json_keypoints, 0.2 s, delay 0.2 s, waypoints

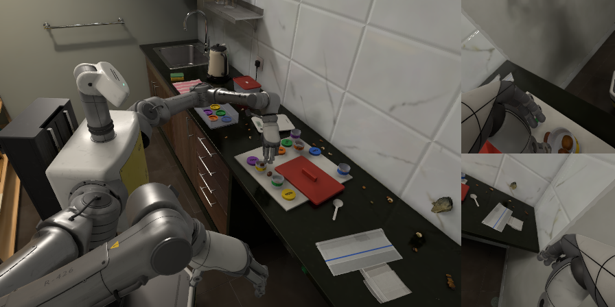R 402 -380 316, 0 0 -100, 100 0 0, 104, tips 9 -10 133, 25 112 135, 6 113 135, -11 113 131. L 572 283 93, 1 0 -100, -15 99 0, 32, tips 15 -27 134, 26 -75 135, 7 -75 136, -11 -43 71. Base. Camera 389 -676 855, 3 79 -61, 100 0 4
{"right": {"points": [401.8, -379.4, 435.7, 340.1, -379.7, 315.6, 463.8, -379.4, 315.8], "thumb": [8.8, -10.0, 133.1], "index": [24.9, 112.3, 134.9], "middle": [6.5, 112.7, 135.3], "ring": [-11.4, 113.1, 131.3]}, "left": {"points": [571.5, 283.0, 212.9, 568.4, 308.3, 92.9, 576.2, 257.2, 93.0], "thumb": [14.6, -26.9, 134.5], "index": [25.7, -74.7, 135.3], "middle": [7.2, -74.7, 135.6], "ring": [-10.9, -43.4, 70.9]}, "base": [0.0, 0.0, 0.000]}

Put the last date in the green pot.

{"right": {"points": [401.7, -379.5, 435.8, 339.8, -379.6, 315.8, 463.5, -379.6, 315.7], "index": [24.9, 112.2, 134.9]}, "left": {"points": [579.2, 276.8, 212.4, 583.4, 302.3, 92.4, 575.7, 251.7, 92.3], "thumb": [14.3, -26.7, 134.5], "index": [25.7, -74.5, 135.3], "middle": [7.2, -74.7, 135.5], "ring": [-10.9, -43.4, 69.9]}, "base": [-0.3, 0.5, 0.000]}
